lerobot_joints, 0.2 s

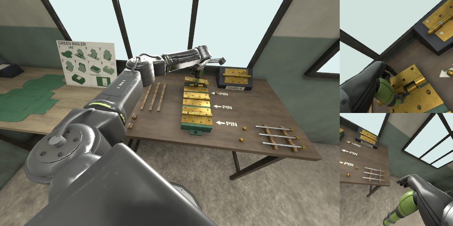R joints 116 75 -75 120 90 -95 45, 396 -314 1118, 0 0 -100, 100 0 0, 96, tips 15 -12 123, 21 106 124, 4 106 125, -13 107 122, -28 104 102. L joints 87 30 -88 57 55 -72 62, 690 292 895, -3 2 -100, -86 -51 1, 37, tips 15 -11 124, 16 -83 125, 6 -45 63, -10 -43 56, -22 -42 51. Torso joints 354. Base. Head 37 50. Camera 85 46 1318, 51 39 -77, 60 -80 0
{"right_j1.pos": 115.7, "right_j2.pos": 74.9, "right_j3.pos": -74.8, "right_j4.pos": 120.3, "right_j5.pos": 89.6, "right_j6.pos": -95.1, "right_j7.pos": 45.0, "right_grip.pos": 100, "right_thumb_x.pos": 15.0, "right_thumb_y.pos": -12.0, "right_thumb_z.pos": 123.1, "right_index_x.pos": 21.1, "right_index_y.pos": 105.6, "right_index_z.pos": 124.2, "right_middle_x.pos": 4.0, "right_middle_y.pos": 106.3, "right_middle_z.pos": 125.3, "right_ring_x.pos": -12.5, "right_ring_y.pos": 106.7, "right_ring_z.pos": 121.6, "right_little_x.pos": -28.1, "right_little_y.pos": 104.4, "right_little_z.pos": 102.2, "left_j1.pos": 87.0, "left_j2.pos": 30.2, "left_j3.pos": -87.7, "left_j4.pos": 56.8, "left_j5.pos": 55.0, "left_j6.pos": -71.7, "left_j7.pos": 61.9, "left_grip.pos": 39, "left_thumb_x.pos": 14.6, "left_thumb_y.pos": -11.5, "left_thumb_z.pos": 124.2, "left_index_x.pos": 16.0, "left_index_y.pos": -82.5, "left_index_z.pos": 125.4, "left_middle_x.pos": 6.3, "left_middle_y.pos": -44.6, "left_middle_z.pos": 63.1, "left_ring_x.pos": -10.1, "left_ring_y.pos": -43.3, "left_ring_z.pos": 55.7, "left_little_x.pos": -21.9, "left_little_y.pos": -41.9, "left_little_z.pos": 50.5, "t1.pos": 354.1, "forward.pos": 0.0, "left.pos": 0.0, "turn_left.pos": 0.0, "pan.pos": 37.1, "tilt.pos": 49.9}

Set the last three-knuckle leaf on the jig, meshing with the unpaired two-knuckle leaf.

{"right_j1.pos": 115.7, "right_j2.pos": 75.0, "right_j3.pos": -74.8, "right_j4.pos": 120.4, "right_j5.pos": 89.6, "right_j6.pos": -95.1, "right_j7.pos": 45.0, "right_grip.pos": 100, "right_thumb_x.pos": 14.9, "right_thumb_y.pos": -12.0, "right_thumb_z.pos": 123.1, "right_index_x.pos": 21.1, "right_index_y.pos": 105.6, "right_index_z.pos": 124.3, "right_middle_x.pos": 3.9, "right_middle_y.pos": 106.3, "right_middle_z.pos": 125.3, "right_ring_x.pos": -12.6, "right_ring_y.pos": 106.7, "right_ring_z.pos": 121.6, "right_little_x.pos": -28.2, "right_little_y.pos": 104.3, "right_little_z.pos": 102.2, "left_j1.pos": 86.7, "left_j2.pos": 29.7, "left_j3.pos": -88.4, "left_j4.pos": 57.0, "left_j5.pos": 53.3, "left_j6.pos": -72.1, "left_j7.pos": 63.5, "left_grip.pos": 23, "left_thumb_x.pos": 16.1, "left_thumb_y.pos": -25.9, "left_thumb_z.pos": 122.6, "left_index_x.pos": 16.5, "left_index_y.pos": -67.7, "left_index_z.pos": 123.5, "left_middle_x.pos": 6.3, "left_middle_y.pos": -44.6, "left_middle_z.pos": 63.0, "left_ring_x.pos": -10.2, "left_ring_y.pos": -43.6, "left_ring_z.pos": 55.5, "left_little_x.pos": -21.5, "left_little_y.pos": -41.9, "left_little_z.pos": 50.5, "t1.pos": 354.2, "forward.pos": -0.2, "left.pos": 0.0, "turn_left.pos": 0.0, "pan.pos": 37.1, "tilt.pos": 49.9}
